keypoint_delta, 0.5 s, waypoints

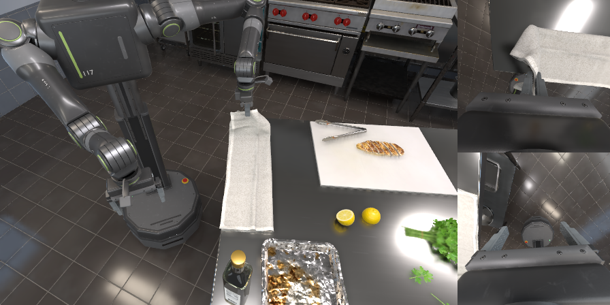R -260 640 394, 0 100 0, -94 0 -35, 110. L 71 685 863, 9 100 1, -6 1 -100, 5. Camera 834, -1 73 68, 100 1 0

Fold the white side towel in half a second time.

R500500500500500500500500500 L493426420497494468498500457
